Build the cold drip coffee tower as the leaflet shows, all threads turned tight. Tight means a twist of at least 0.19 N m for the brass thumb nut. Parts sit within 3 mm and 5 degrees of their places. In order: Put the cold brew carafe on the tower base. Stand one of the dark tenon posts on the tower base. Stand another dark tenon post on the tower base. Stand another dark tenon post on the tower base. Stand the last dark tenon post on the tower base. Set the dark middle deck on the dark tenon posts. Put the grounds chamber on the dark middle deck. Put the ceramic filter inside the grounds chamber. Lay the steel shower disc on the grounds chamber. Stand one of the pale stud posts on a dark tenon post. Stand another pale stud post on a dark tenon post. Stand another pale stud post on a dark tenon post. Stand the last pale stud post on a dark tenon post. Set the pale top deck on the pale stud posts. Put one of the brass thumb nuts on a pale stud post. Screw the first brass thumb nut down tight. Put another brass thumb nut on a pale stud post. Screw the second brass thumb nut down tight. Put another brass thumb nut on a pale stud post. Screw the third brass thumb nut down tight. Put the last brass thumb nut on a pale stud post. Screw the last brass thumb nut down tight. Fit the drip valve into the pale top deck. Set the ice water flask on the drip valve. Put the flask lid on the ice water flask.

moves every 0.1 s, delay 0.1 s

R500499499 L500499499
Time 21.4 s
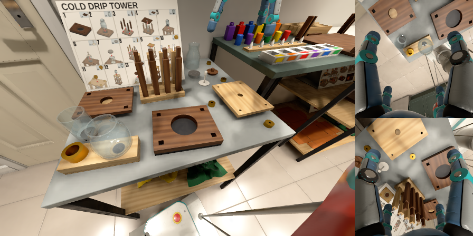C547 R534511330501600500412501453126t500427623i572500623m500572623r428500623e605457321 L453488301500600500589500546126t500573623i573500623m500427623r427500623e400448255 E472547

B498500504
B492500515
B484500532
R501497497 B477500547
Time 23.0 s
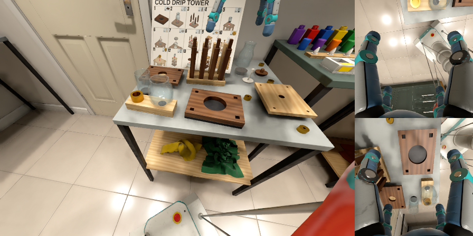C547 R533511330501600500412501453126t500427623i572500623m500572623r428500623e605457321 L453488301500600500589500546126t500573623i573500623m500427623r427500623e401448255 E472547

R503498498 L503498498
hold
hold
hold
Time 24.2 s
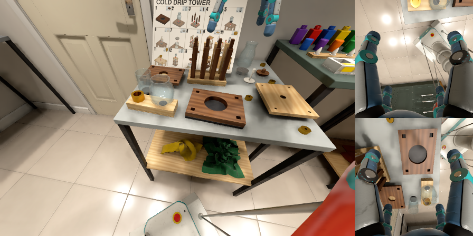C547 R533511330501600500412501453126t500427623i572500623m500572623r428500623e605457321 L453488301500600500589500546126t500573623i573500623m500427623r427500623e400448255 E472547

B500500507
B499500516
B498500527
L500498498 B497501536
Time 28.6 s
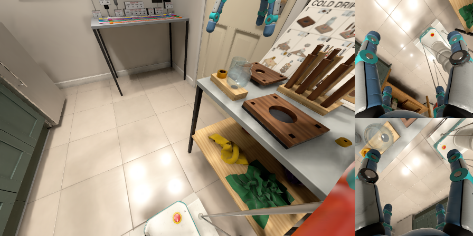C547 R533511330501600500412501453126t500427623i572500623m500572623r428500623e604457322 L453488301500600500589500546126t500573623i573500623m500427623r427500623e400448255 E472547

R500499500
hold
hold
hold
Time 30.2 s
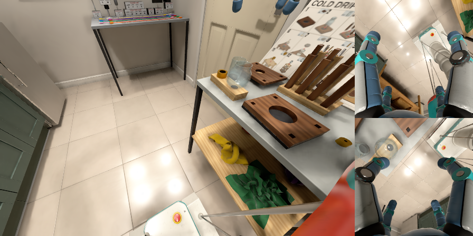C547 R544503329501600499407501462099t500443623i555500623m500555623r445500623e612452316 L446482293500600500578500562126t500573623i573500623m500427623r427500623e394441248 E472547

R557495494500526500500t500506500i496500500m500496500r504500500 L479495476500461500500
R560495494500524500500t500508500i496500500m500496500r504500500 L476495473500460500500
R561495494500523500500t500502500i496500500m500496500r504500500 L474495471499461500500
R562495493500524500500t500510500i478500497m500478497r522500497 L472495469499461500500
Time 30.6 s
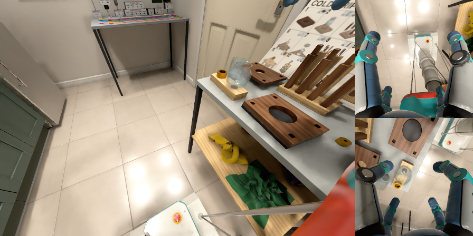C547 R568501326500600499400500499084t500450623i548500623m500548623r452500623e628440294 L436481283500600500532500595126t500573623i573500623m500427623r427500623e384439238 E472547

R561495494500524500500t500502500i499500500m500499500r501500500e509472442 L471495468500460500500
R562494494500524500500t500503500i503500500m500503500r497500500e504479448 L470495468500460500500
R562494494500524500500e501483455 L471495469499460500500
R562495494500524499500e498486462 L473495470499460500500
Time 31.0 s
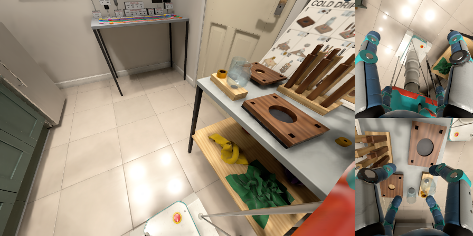C547 R595499324500600499406500535075t500454623i543500623m500543623r457500623e633427269 L424479269500600500473500596126t500573623i573500623m500427623r427500623e375436221 E472547

R561496494500524499500 L476496473500461501500
R561496493500524500500 L478497476500461501500
R562495493500524500500 L480496479500461500500
R561495494500524499500e499498488 L481496479500468500500
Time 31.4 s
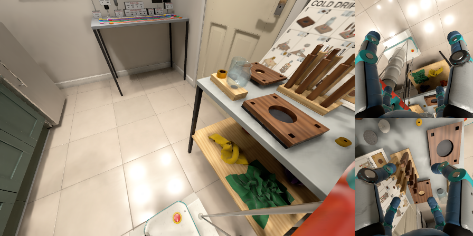C547 R621498321499600499425500566078t500454623i545500623m500545623r455500623e632422254 L413478258500600500424500565126t500573623i573500623m500427623r427500623e370434203 E472547

R562495494500524499500e501501493 L478496476499479500500
R561495494500524500500e501502498 L478497475499490500500
R561495493500524499500e501502504 L480498477500496500500
R561496494500523499500e503505509 L486498484
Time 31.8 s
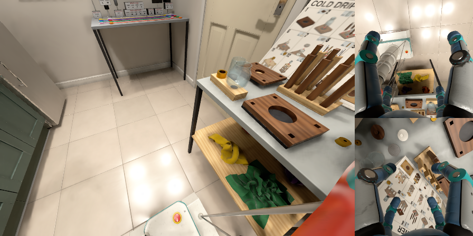C547 R647496319499600500453500588078t500454623i545500623m500545623r455500623e631422251 L404477248500600500409500542126t500573623i573500623m500427623r427500623e369433188 E472547

R562496494500524500500e505508513 L493498493
R562496494500524500500e506510518
R561495494500524499500e507513523
R557502494500523499500e507518528
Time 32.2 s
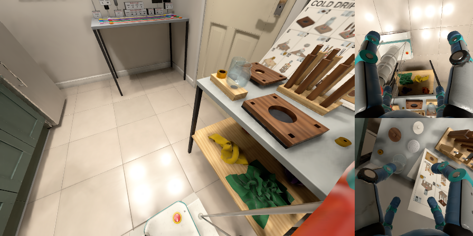C547 R674495316499600500487500599078t500454623i545500623m500545623r455500623e633425257 L402477245500600500409500542126t500573623i573500623m500427623r427500623e369434182 E472547

R549516495500520499500e507523531
R536532497500514499500e506525529
R519547499e504522522
R506554500
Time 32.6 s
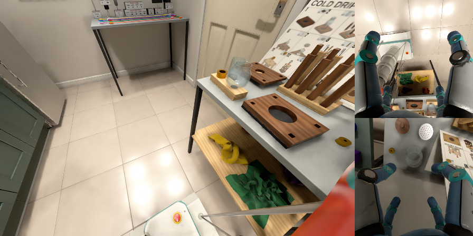C547 R692504314499600500512500599078t500454623i545500623m500545623r455500623e636434269 L402477245500600500409500542126t500573623i573500623m500427623r427500623e369434182 E472547

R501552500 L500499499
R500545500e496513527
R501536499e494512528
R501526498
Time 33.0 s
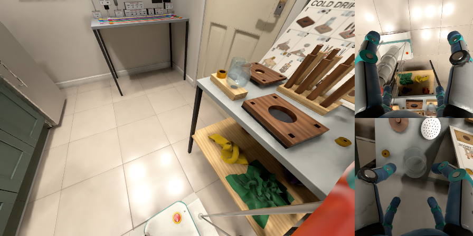C547 R692526314500600500512500599078t500454623i545500623m500545623r455500623e636442279 L402477245500600500409500542126t500573623i573500623m500427623r427500623e369434182 E472547

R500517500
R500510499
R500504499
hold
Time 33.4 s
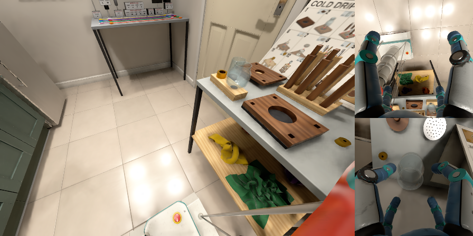C547 R693533314500600500512500599078t500454623i545500623m500545623r455500623e634446287 L402477245500600500409500542126t500573623i573500623m500427623r427500623e369434182 E472547

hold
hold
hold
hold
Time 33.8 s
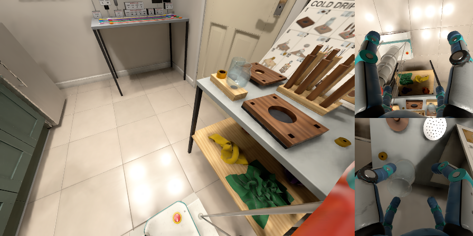C547 R692533314500600500512500599078t500454623i545500623m500545623r455500623e634446287 L402477245500600500409500542126t500573623i573500623m500427623r427500623e369434182 E472547

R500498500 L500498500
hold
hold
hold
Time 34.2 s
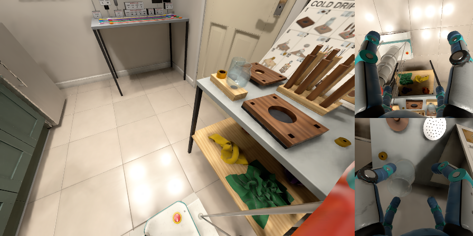C547 R692533314500600500512500599078t500454623i545500623m500545623r455500623e634446287 L402477245500600500409500542126t500573623i573500623m500427623r427500623e369434182 E472547

R500490499
R501483499500501499500
R504481497502505497500e502486485
R507485494504509495500e501485486
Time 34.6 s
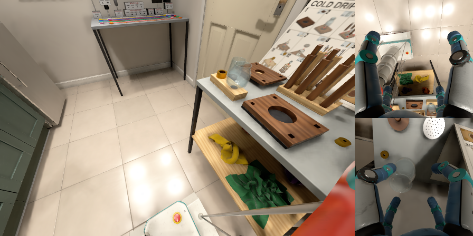C547 R693529314501600501513499599078t500454623i545500623m500545623r455500623e635444284 L402477245500600500409500542126t500573623i573500623m500427623r427500623e369434182 E472547

R512491492506514491500
R514499493507517488500
R513508494505513491500
R511514496503508495500
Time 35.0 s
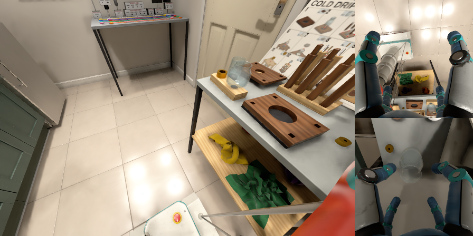C547 R698526311516599507532488594078t500454623i545500623m500545623r455500623e635437278 L402476245500600500409500542126t500573623i573500623m500427623r427500623e369434182 E472547

R508516499
R504514500501501499500
R502507500 L500499499
hold
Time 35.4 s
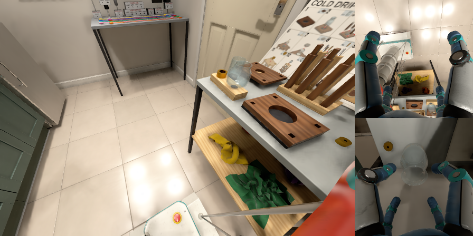C547 R701533311519598508536485592078t500454623i545500623m500545623r455500623e635441281 L402476245500600500409500542126t500573623i573500623m500427623r427500623e369434182 E472547

R500499500
hold
hold
hold
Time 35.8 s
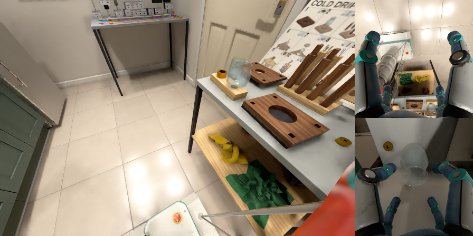C547 R701533311519598508536485592078t500454623i545500623m500545623r455500623e635442282 L402476245500600500409500542126t500573623i573500623m500427623r427500623e369434182 E472547

R502507501
R503515502
R505521503
R506522502e500524513
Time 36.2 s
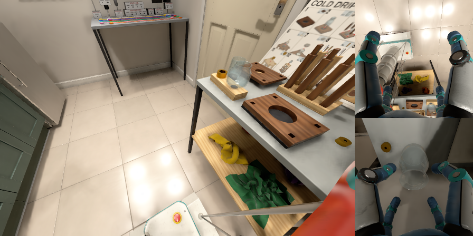C547 R702538312519598508536485592078t500454623i545500623m500545623r455500623e635445285 L402476245500600500409500542126t500573623i573500623m500427623r427500623e369434182 E472547

R504519501
R504515499
R501508501
R500501501
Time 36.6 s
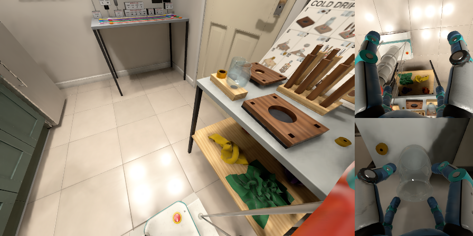C547 R704545312519598508536485592078t500454623i545500623m500545623r455500623e635454289 L402476245500600500409500542126t500573623i573500623m500427623r427500623e369434182 E472547

hold
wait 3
Rt500505500i495500500m500495500r505500500
hold
Rt500505500i495500500m500495500r505500500
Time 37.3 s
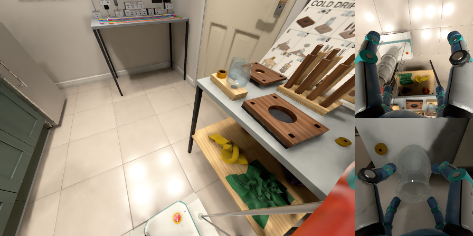C547 R704545312519598508536485592077t500455623i545500623m500545623r455500623e635454289 L402477245500600500409500542126t500573623i573500623m500427623r427500623e369434182 E472547

Rt500505500i495500500m500495500r505500500
Rt500505500i495500500m500495500r505500500
Rt500505500i495500500m500495500r505500500
Rt500506500i495500500m500495500r505500500
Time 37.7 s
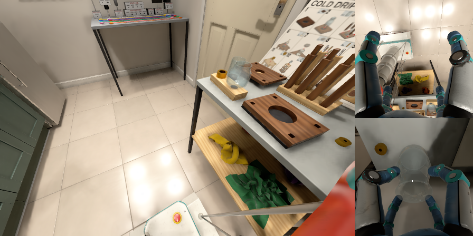C547 R704545312519598508536485592062t500462623i538500623m500538623r462500623e635454289 L402477245500600500409500542126t500573623i573500623m500427623r427500623e369434182 E472547

Rt500506500i495500500m500495500r505500500
Rt500506500i495500500m500495500r505500500
Rt500506500i495500500m500495500r505500500
Rt500501500i495500500m500495500r505500500
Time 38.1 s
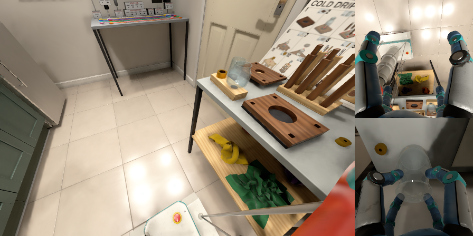C547 R704545312519598508536485592051t500469624i533500623m500533623r467500623e635454289 L402477245500600500409500542126t500573623i573500623m500427623r427500623e369434182 E472547

Ri495500500m500500499r505500500
Rt500503499i498500499m500497499r502500499
Rt500517494i480500492m500478492r521500492
Rt500530485i464500479m500461479r537500479
Rt500536478i455500468m500453468r546500467
R501494499r545500468
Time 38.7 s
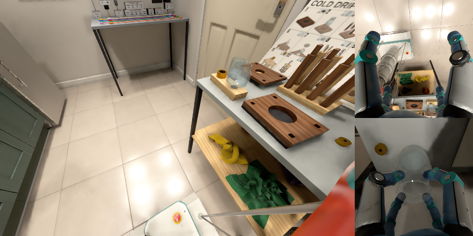C547 R704546312519598508536485592046t500471623i529500622m500531623r470500623e635454289 L402476245500600500409500542126t500573623i573500623m500427623r427500623e369434182 E472547

R501485499m500455469r544500469
R500473500
R499463500
R498455499
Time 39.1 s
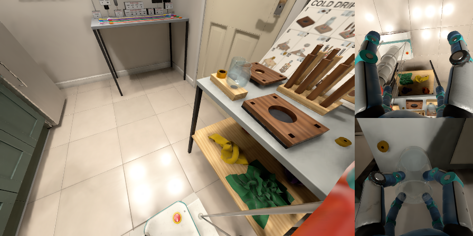C547 R704540312519598508536485592045t500472623i528500622m500530622r471500622e635450287 L402476245500600500409500542126t500573623i573500623m500427623r427500623e369434182 E472547

R496447499
R487448499500496500500e492459479
R474457500500487500500e488457477
R459468501499479500500e485457474
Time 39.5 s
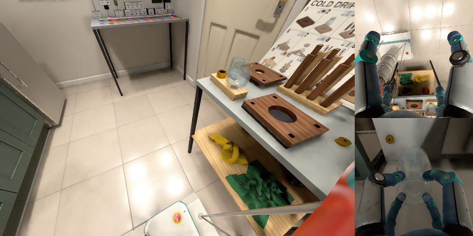C547 R701520312519598509534485593045t500472623i528500622m500530622r471500622e633434279 L402476245500600500409500542126t500573623i573500623m500427623r427500623e369434182 E472547

R448477502500475500500e483460471
R442481502500473500500
R441482502500473500500
R448485501500476501500
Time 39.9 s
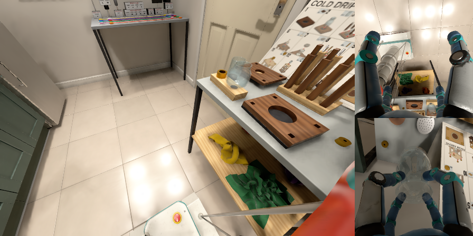C547 R680509313516598514500485599045t500472623i528500622m500530622r471500622e626416267 L402477245500600500409500542126t500573623i573500623m500427623r427500623e369434182 E472547

R461489501500482501500
R476493501500489501500e486487503
R489496501500495501500e488491511
Re494497508
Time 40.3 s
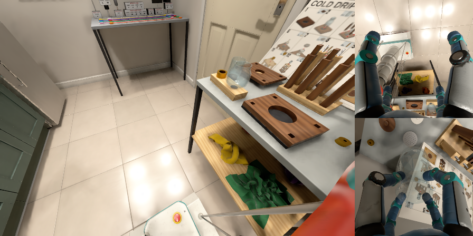C547 R662505314511598518473485595045t500472623i528500622m500530622r471500622e618408262 L402477245500600500409500542126t500573623i573500623m500427623r427500623e369434182 E472547

hold
hold
R501498499500500500500
R500499500
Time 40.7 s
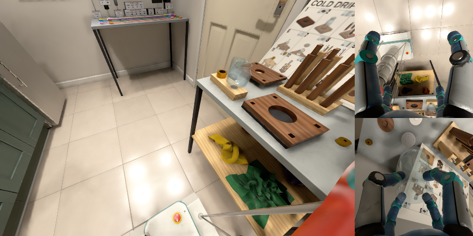C547 R662504314510598518472485595045t500472623i528500622m500530622r471500622e617407264 L402476245500600500409500542126t500573623i573500623m500427623r427500623e369434182 E472547

hold
hold
R500498499
hold
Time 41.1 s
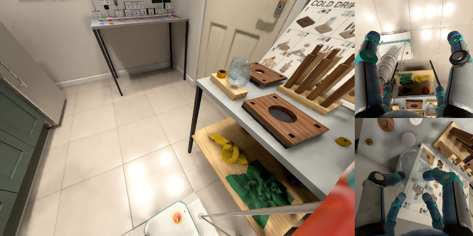C547 R662504314510598518472485595045t500472623i528500622m500530622r471500622e617407264 L402476245500600500409500542126t500573623i573500623m500427623r427500623e369434182 E472547

hold
R497491505497497501500
R494482511494493503500
R490474517491490504500
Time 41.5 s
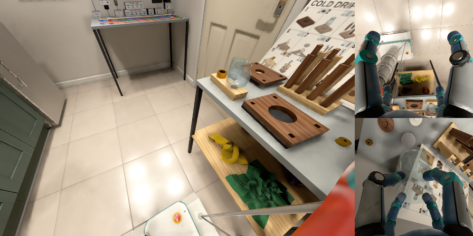C547 R661503315509598517470487594045t500472623i528500622m500530622r471500622e616407265 L402476245500600500409500542126t500573623i573500623m500427623r427500623e369434182 E472547

R485470523490488504500
R475473530491483503500
R466479536493478503500
R459487540496473502500e502507515
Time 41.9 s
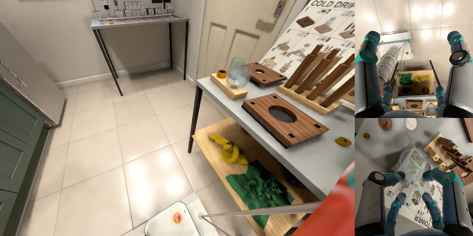C547 R654492325502600504453497588045t500472623i528500622m500530622r471500622e615407270 L402476245500600500409500542126t500573623i573500623m500427623r427500623e369434182 E472547

R455493542499470500500e504509515
R454497541500471500500
R452497539500472500500
R448496532501471500500
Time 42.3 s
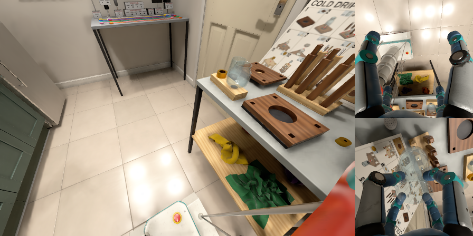C547 R636489342500600500421500561045t500472623i528500622m500530622r471500622e616410277 L402476245500600500409500542126t500573623i573500623m500427623r427500623e369434182 E472547

R444494523501470501500
R443490504502469502500e505503498
R444487486503469504500e509499484
R447484472504471505500e514499474
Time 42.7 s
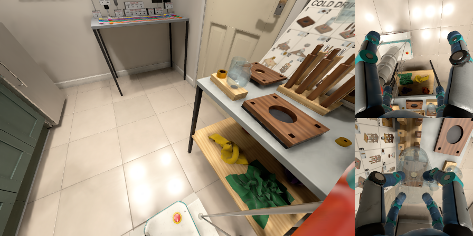C547 R612488351499600500402499521045t500472623i528500622m500530622r471500622e617413281 L402476245500600500409500542126t500573623i573500623m500427623r427500623e369434181 E472547

R451484463503474505500e516502471
R454484460502477505500e516505473
R455484459502477505500e516509478
R455484459502477505500e515511483
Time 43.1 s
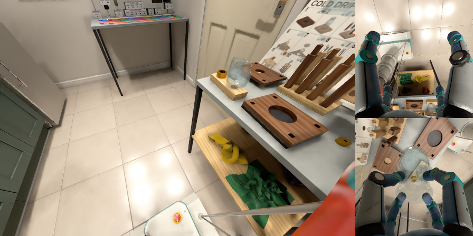C547 R590481337491600503402492481045t500472623i528500622m500530622r471500622e622414270 L402476245500600500409500542126t500573623i573500623m500427623r427500623e369434182 E472547

R455485459502477504500e513513491
R457485461502478504500e510511496
R461486465502480504500
R467488470501483504500
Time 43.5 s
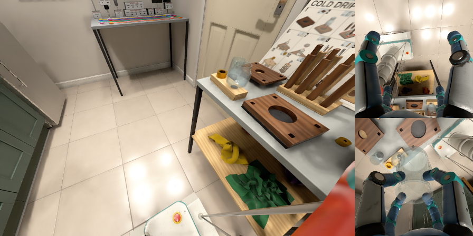C547 R571476320485599503415488449045t500472623i528500622m500530622r471500622e628418265 L402477245500600500409500542126t500573623i573500623m500427623r427500623e369434182 E472547

R473490475500486503500
R480492482500490502500
R486494488500494502500
R493496493500497501500
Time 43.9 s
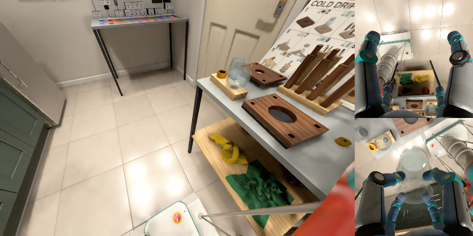C547 R559472310481598501428486432045t500472623i528500622m500530622r471500622e629420267 L402477245500600500409500542126t500573623i573500623m500427623r427500623e369434182 E472547

hold
R500498500
R500499500500500501500
hold
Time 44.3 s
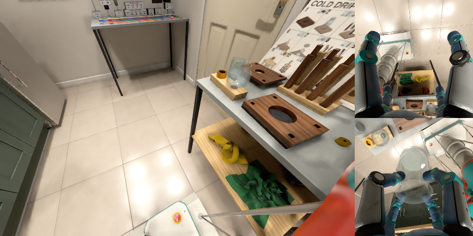C547 R557471308480598500430486430045t500472623i528500622m500530622r471500622e629421268 L402477245500600500409500542126t500573623i573500623m500427623r427500623e369434182 E472547

hold
hold
R500498500e505511510
Re508519517
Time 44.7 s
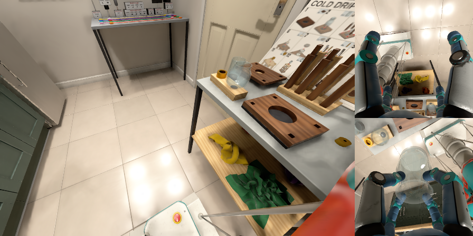C547 R557471308479598500430485430045t500472623i528500622m500530622r471500622e629421268 L402477245500600500409500542126t500573623i573500623m500427623r427500623e369434182 E472547

Re507520518
Re505517515
Re504514512
Re502512511
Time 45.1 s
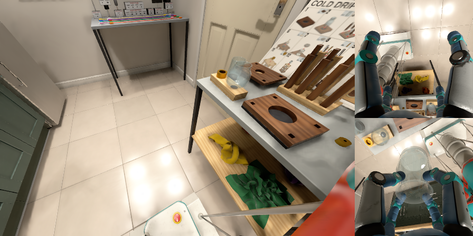C547 R557471308479598501430485430045t500472623i528500622m500530622r471500622e632428275 L402477245500600500409500542126t500573623i573500623m500427623r427500623e369434182 E472547

Re502511510
Rt500533480i457500470r544500468
Re501507506
hold
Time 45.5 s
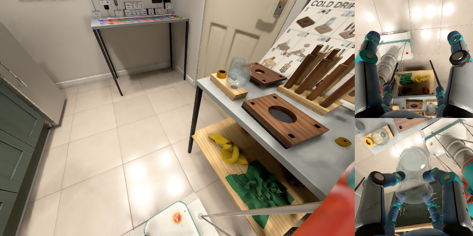C547 R557471308479598501430485430045t500472623i528500622m500530622r471500622e633433278 L402477245500600500409500542126t500573623i573500623m500427623r427500623e369434182 E472547

Re500507507
hold
Re500507506
hold
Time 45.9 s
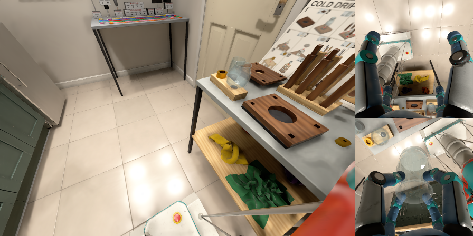C547 R557471308479598501430485430045t500472623i529500622m500530622r471500622e633436281 L402477245500600500409500542126t500573623i573500623m500427623r427500623e369434182 E472547

Re500505504
hold
Re500505504
R501498499500500499500
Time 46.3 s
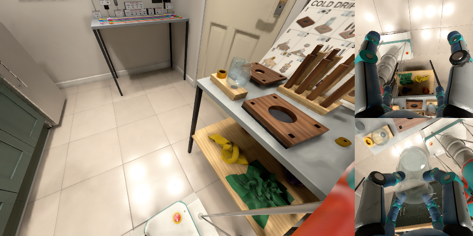C547 R557471308479598501430485430045t500472623i529500622m500530622r471500622e634437282 L402477245500600500409500542126t500573623i573500623m500427623r427500623e369434182 E472547

R500498499e499504505
Re500505504
hold
Re500504503
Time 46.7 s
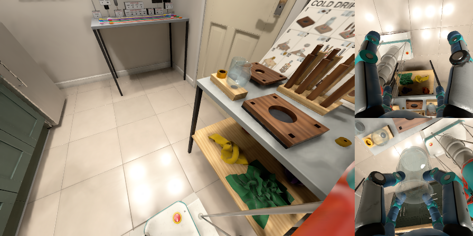C547 R557471308480598501430486430045t500472623i529500622m500530622r471500622e633439284 L402476245500600500409500542126t500573623i573500623m500427623r427500623e369434182 E472547

hold
Re500508505
hold
hold
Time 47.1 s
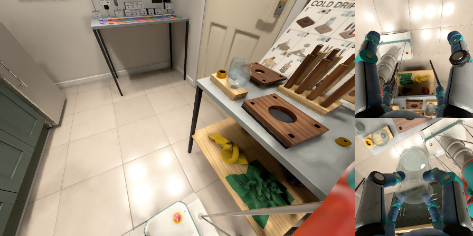C547 R557471308480598500430486430045t500472623i529500622m500530622r471500622e633441286 L402477245500600500409500542126t500573623i573500623m500427623r427500623e369434182 E472547

hold
hold
B505500500
B517500500
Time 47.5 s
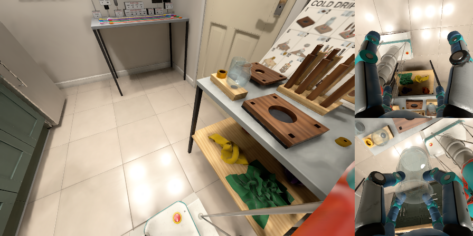C547 R557471308480598501430486430045t500472623i529500622m500530622r471500622e633442286 L402477245500600500409500542126t500573623i573500623m500427623r427500623e369434182 E472547

B532500500
B544500500
B550500500
B551500500
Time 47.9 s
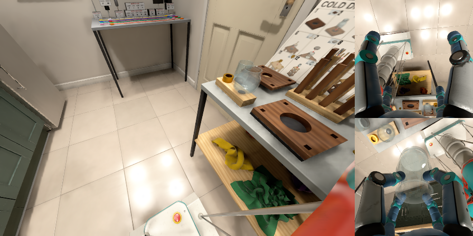C547 R557471308480598501430486430045t500472623i529500622m500530622r471500622e633442286 L402476245500600500409500542126t500573623i573500623m500427623r427500623e369434182 E472547

B544500500
B533500500
B518500499
B505500496
